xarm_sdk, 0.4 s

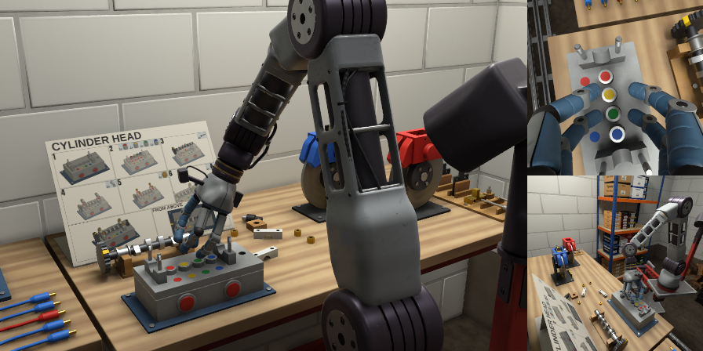R 577 -397 119, 48 10 -87, 25 -97 3, 31, tips 18 -24 147, 18 23 147, -18 23 147, -18 -24 147. Base. Camera 550 650 591, -11 -95 -30, -99 12 -1
arm.set_servo_cartesian([577.3, -396.6, 118.7, 178.2, -29.3, 15.6])
arm.set_gripper_position(210)
arm.move_thumb(18.4, -23.7, 146.9)
arm.move_index(18.4, 23.5, 146.9)
arm.move_middle(-18.4, 23.3, 146.8)
arm.move_ring(-18.4, -24.2, 146.7)
base.move(0.0, 0.0, 0.0)

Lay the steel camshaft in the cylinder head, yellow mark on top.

arm.set_servo_cartesian([619.5, -459.9, 165.3, 157.0, -15.2, 21.9])
arm.set_gripper_position(255)
arm.move_thumb(18.4, -27.0, 146.9)
arm.move_index(18.4, 26.9, 146.9)
arm.move_middle(-18.4, 27.5, 146.8)
arm.move_ring(-18.4, -26.3, 146.4)
